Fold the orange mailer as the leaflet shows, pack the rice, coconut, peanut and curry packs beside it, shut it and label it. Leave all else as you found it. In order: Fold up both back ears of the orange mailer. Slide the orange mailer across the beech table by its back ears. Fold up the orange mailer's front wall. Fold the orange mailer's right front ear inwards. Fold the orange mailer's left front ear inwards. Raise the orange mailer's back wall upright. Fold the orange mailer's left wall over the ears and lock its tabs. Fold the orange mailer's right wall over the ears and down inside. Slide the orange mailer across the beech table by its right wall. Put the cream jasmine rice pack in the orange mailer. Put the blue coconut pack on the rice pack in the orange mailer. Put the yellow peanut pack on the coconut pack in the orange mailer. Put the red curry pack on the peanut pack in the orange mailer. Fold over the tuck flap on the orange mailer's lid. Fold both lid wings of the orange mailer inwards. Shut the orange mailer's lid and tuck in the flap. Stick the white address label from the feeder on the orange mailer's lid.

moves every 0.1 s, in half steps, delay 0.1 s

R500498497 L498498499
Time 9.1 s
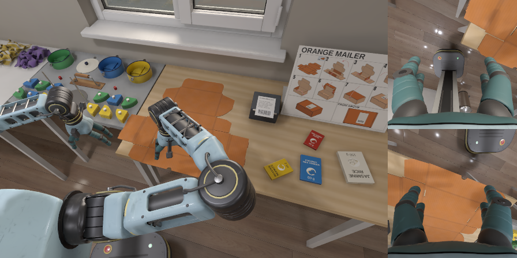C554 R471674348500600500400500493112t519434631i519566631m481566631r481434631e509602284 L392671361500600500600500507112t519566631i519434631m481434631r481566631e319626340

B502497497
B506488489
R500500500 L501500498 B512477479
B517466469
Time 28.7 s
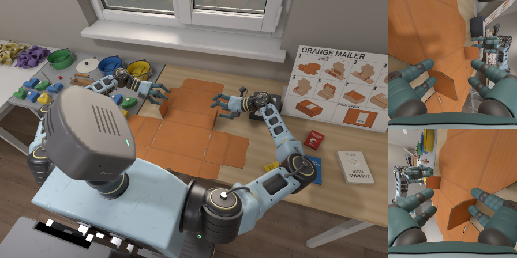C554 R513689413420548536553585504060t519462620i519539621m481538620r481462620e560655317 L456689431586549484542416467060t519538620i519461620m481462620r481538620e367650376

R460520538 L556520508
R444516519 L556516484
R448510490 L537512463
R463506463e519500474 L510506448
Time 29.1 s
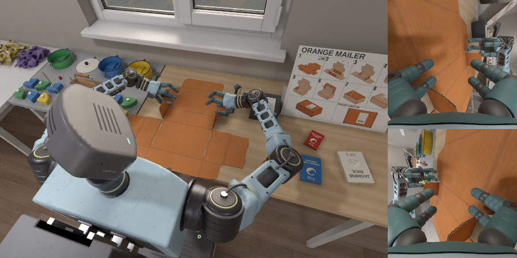C554 R507692419420549536553585504060t519462620i519539621m481538620r481462620e556656322 L464692431586549484542416467060t519538620i519461620m481462620r481538620e373652378

R473502438 L488502435
R475498425 L479498423
R474498417 L476498418
R476498418 L474500417e438488470
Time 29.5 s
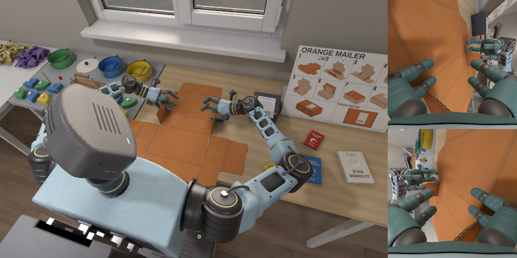C554 R502693409421549537554584503060t519462620i519539621m481538620r481462620e561656316 L463693420586549486542416466060t519538620i519461620m481462620r481538620e365652374

R476498418 L476500418
R477494424t500508495i500492494m500493494r500508495 L477494424t500503505i500496508m500496508r500504508
R484466447 L483466448t500507510i500495510m500493512r500506510
R493436475t500502499i500499500m500499500r500502500 L489436477i500493509m500492511r500508509
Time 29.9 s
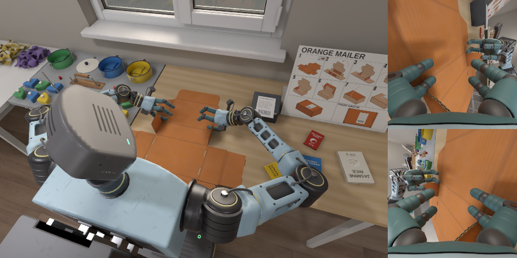C554 R498692396421549537554584503053t519466617i519535618m481535618r481465618e567654305 L459692407586549486542416466064t519540623i519459624m481459624r481540624e354649369

R500420493497506500500t500505498i500492498m500492498r500508497 L497418498501500508500t500506506i500494506m500493506r500506506
R499424494491516499500t500509496i500486495m500485495r500515494 L500422500502498521500t500504502m500497501
R494446478481536496500t500513494i500481491m500480491r500519491 L499446487504496545500r500502501
R485470462470556493500t500500499i500501499m500500499r500500499 L499470474507494569500i500499500
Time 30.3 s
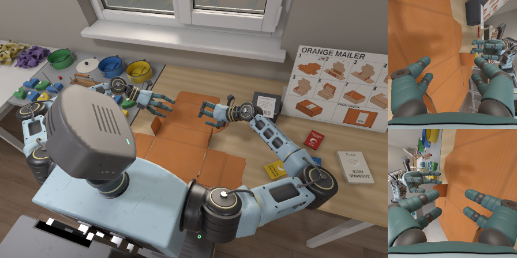C554 R497679393425552541555584494029t519476612i519521613m481521613r481479612e571647301 L458679405580558487552421466079t519548631i519452631m481452632r481548631e352641369

R474484454465566494500t500493502i500509501m500509501r500490502 L499492474509490586500
R465488457464570496500 L501502481510488594500
R456488468464568496500 L503510492511486597500e615424559
R452490475466568495500 L504512498512488595500e634428553
